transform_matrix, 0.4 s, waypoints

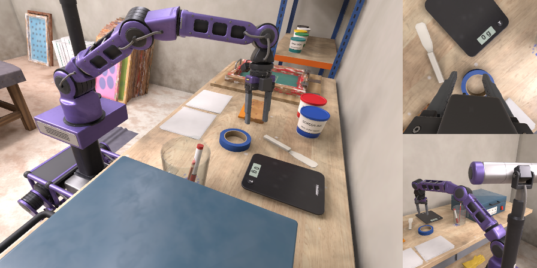R 681 105 125, 13 -16 -98, -74 -67 1, 52. Camera 763 -552 493, -31 76 -57, 91 41 5
matrix: 0.657 -0.742 0.135 0.681 -0.724 -0.671 -0.159 0.105 0.208 0.007 -0.978 0.125; gripper: 0.052

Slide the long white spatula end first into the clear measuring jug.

matrix: 0.795 -0.409 0.447 0.734 -0.354 -0.912 -0.206 0.195 0.492 0.006 -0.870 0.073
